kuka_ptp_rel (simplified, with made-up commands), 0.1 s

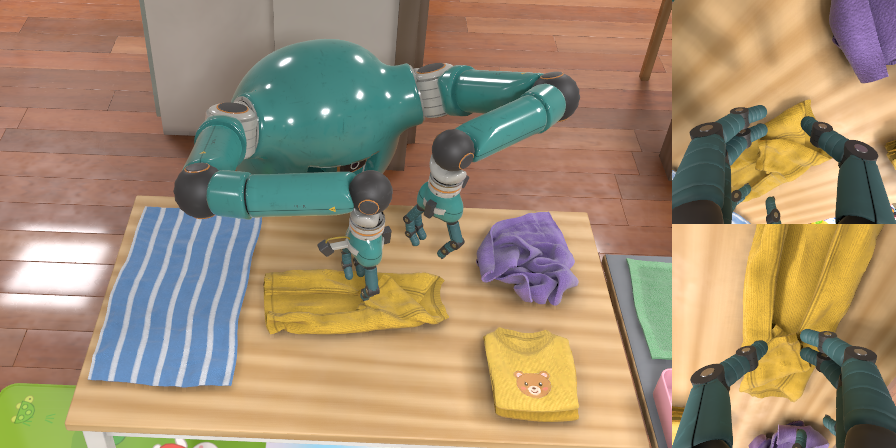R joints 140 58 -78 88 112 -102 -116, 537 -104 857, -9 0 -100, -100 0 9, 36, tips 0 -27 145, 12 26 147, -12 26 147. L joints 149 57 -86 97 -60 91 102, 492 56 864, -7 -4 -100, 87 49 -8, 37, tips 0 28 145, 12 -27 146, -12 -26 146. Torso joints 222. Base. Camera 1518 -526 1993, -68 26 -68, 34 94 2

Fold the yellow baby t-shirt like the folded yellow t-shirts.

R: PTP_REL {A1 0.06, A2 -0.52, A3 -0.15, A4 -0.93, A5 -0.08, A6 0.10, A7 1.56}
R: GRIP(38.9)
R: SET_thumb({thumb_x 0.0, thumb_y -3.0, thumb_z -0.1})
R: SET_index({index_x 0.0, index_y 2.3, index_z 0.5})
R: SET_middle({middle_x 0.0, middle_y 3.1, middle_z -0.1})
L: PTP_REL {A1 0.18, A2 0.19, A3 -0.14, A4 0.48, A5 -0.34, A6 -0.40, A7 1.21}
L: GRIP(39.6)
L: SET_thumb({thumb_x 0.0, thumb_y 2.4, thumb_z -0.3})
L: SET_index({index_x 0.0, index_y -1.5, index_z -0.4})
L: SET_middle({middle_x 0.0, middle_y -2.5, middle_z 0.2})
